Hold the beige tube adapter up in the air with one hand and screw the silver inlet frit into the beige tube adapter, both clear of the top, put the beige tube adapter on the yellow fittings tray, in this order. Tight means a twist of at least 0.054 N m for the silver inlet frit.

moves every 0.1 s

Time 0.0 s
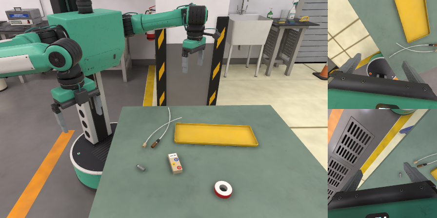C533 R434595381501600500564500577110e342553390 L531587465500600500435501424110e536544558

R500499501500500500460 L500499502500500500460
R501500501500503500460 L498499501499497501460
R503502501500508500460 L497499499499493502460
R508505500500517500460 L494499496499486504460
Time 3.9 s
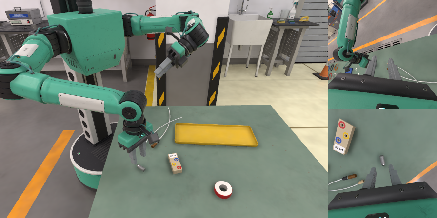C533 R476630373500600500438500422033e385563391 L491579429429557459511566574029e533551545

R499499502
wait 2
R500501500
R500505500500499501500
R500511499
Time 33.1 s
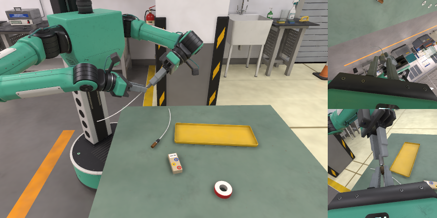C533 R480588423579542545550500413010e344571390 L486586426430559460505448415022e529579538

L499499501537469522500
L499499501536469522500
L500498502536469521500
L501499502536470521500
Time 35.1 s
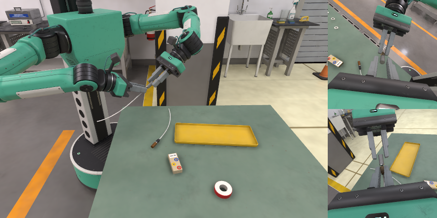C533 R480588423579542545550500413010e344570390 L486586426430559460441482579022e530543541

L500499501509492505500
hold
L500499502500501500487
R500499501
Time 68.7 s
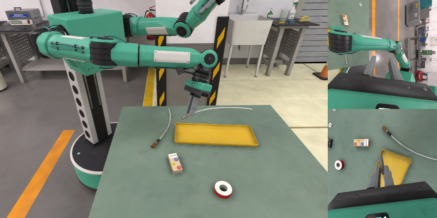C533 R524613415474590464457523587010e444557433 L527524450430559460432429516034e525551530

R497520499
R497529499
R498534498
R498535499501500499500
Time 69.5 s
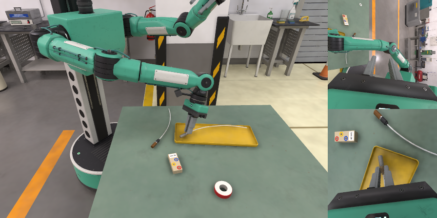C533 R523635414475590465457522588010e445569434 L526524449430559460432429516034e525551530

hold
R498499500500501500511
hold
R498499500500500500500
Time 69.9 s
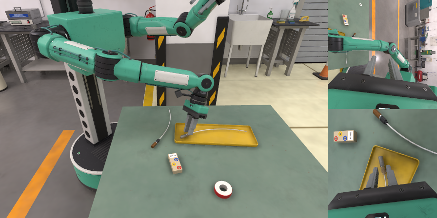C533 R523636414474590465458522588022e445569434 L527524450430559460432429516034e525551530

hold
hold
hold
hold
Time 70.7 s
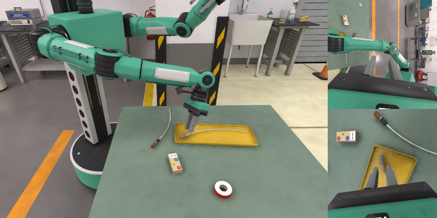C533 R524631416474590465458522588021e446567435 L527524449430559460432429516034e525551530

R500461502
R497460498
R495465495 L498499500
R494474495
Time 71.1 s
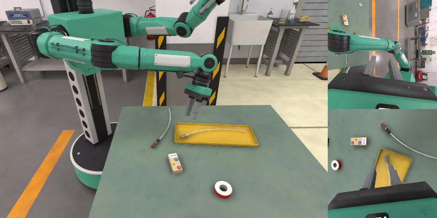C533 R524615415474590465457522588033e444558433 L527524450430559460432429516034e525551530

R496485497
R498493499
hold
hold
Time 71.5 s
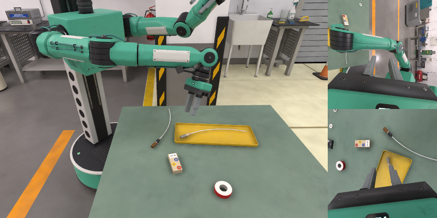C533 R523611414474590465458522588033e444556433 L527524449430559460432429516034e525551530

hold
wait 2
R498499501
hold
hold
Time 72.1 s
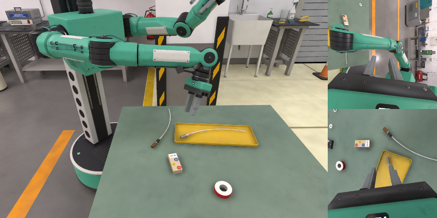C533 R523611414474590465458522588033e444556432 L527524449430559460432429516034e525551530

hold
hold
hold
hold
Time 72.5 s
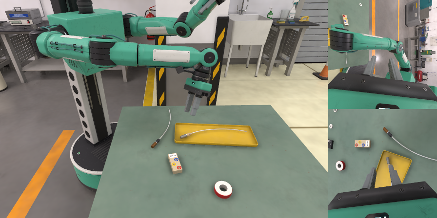C533 R523611414474590465458522588033e444556432 L527524449430559460432429516034e525551530

hold
hold
hold
hold
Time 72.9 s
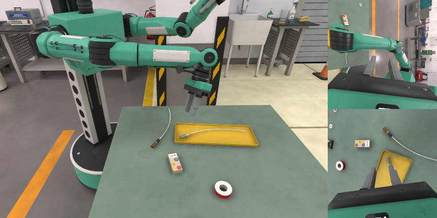C533 R523611414474590465458522588033e444556432 L527524449430559460432429516034e525551530

done
